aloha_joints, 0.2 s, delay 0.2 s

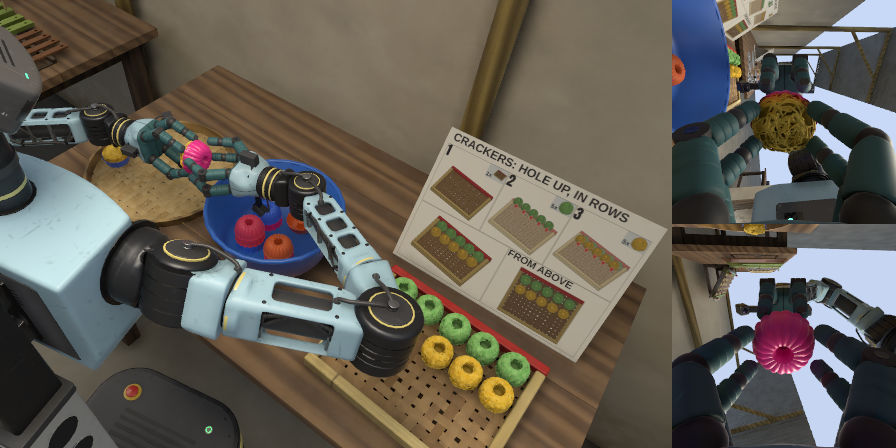R joints 59 80 -72 131 -12 36 -4, 367 -70 236, 6 99 -9, -100 6 0, 50, tips 18 -33 131, 19 34 131, -19 33 131, -19 -34 131. L joints 48 54 -65 121 -20 32 -93, 370 -31 231, -6 -99 9, 0 9 100, 39, tips 19 27 131, 19 -28 131, -19 -28 131, -19 29 131. Torso joints 596. Base. Camera -223 -549 908, 62 22 -75, 40 -91 6
[0.831, 0.944, -1.138, 2.117, -0.356, 0.560, -1.628, 0.35, 0.019, 0.027, 0.131, 0.019, -0.028, 0.131, -0.019, -0.028, 0.131, -0.019, 0.029, 0.131, 1.033, 1.403, -1.259, 2.280, -0.212, 0.630, -0.063, 0.45, 0.018, -0.033, 0.131, 0.019, 0.034, 0.131, -0.019, 0.033, 0.131, -0.019, -0.034, 0.131, 0.596, 0.000, 0.000, 0.000]

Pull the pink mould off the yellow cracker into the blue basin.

[0.831, 0.945, -1.138, 2.116, -0.356, 0.561, -1.629, 0.22, 0.019, 0.019, 0.129, 0.019, -0.016, 0.128, -0.019, -0.016, 0.128, -0.019, 0.015, 0.128, 1.037, 1.364, -1.266, 2.286, -0.244, 0.588, -0.036, 0.38, 0.018, -0.029, 0.130, 0.019, 0.027, 0.131, -0.019, 0.027, 0.131, -0.019, -0.027, 0.131, 0.596, 0.000, 0.000, 0.000]
